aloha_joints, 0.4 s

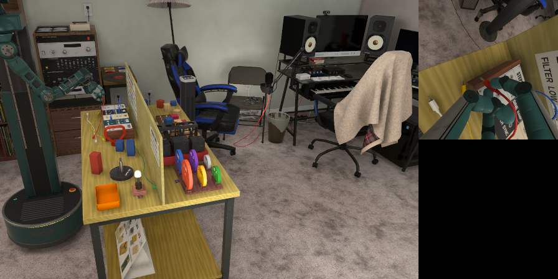R joints -107 22 96 36 -99 67, -135 480 935, -17 56 -81, 78 58 24, 20, tips 0 30 106, 11 6 151, -11 6 151. Torso joints 713. Base. Camera 2300 407 1792, -84 31 -45, 33 94 3
[-1.874, 0.391, 1.676, 0.628, -1.725, 1.169, 0.14, 0.000, 0.030, 0.106, 0.011, 0.006, 0.151, -0.011, 0.006, 0.151, 0.713, 0.000, 0.000, 0.000]

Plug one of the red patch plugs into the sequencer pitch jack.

[-1.878, 0.457, 1.586, 0.453, -1.778, 0.921, 0.04, 0.000, 0.030, 0.106, -0.001, -0.001, 0.143, 0.001, -0.001, 0.143, 0.713, 0.000, 0.000, 0.000]
